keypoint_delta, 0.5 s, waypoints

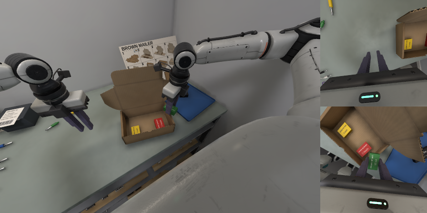R 51 401 346, -8 100 6, 57 0 82, 35. L -305 392 239, 0 100 0, 96 0 26, 24. Base. Head -31 48. Camera 515, 0 74 67, 100 0 0

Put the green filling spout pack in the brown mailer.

R454498473494499524517499489 L500500500500500500500500500
